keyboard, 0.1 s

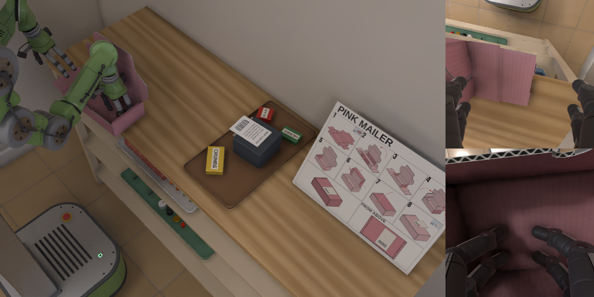R -368 1232 1108, 0 100 1, -70 -1 72, 32, tips 19 -25 147, 18 23 147, -18 24 147, -18 -23 146. L -597 1162 1255, 21 98 5, -79 14 59, 126, tips 18 74 147, 18 -74 147, -18 -74 147, -18 74 147. Base. Camera 2110, 0 80 60, 100 0 0

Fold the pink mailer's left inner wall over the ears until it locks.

R> x1 L> a21 f10 w3 k3 q2 l1
